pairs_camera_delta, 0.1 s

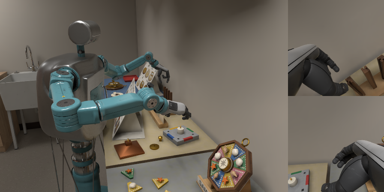R 141 84 984, 12 44 89, 99 1 -13, 52, tips 16 13 124, 21 80 125, 4 80 125. L 155 -112 1716, 7 99 15, -98 10 -19, 20, tips 15 -22 124, 15 -71 126, 6 -44 75. Base. Camera 648, -4 -95 -32

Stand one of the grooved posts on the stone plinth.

R: position x=+0 y=+0 z=+0 rotation rx=+0.0 ry=+0.4 rz=+0.1 grip=+1 thumb thumb_x=+0 thumb_y=-1 thumb_z=+0 index index_x=+0 index_y=+0 index_z=+0 | L: position x=+1 y=+11 z=+1 rotation rx=-0.1 ry=+0.0 rz=+0.0 grip=-1 thumb thumb_x=+0 thumb_y=+0 thumb_z=+0 index index_x=+0 index_y=+0 index_z=+0 middle middle_x=+0 middle_y=+0 middle_z=+0
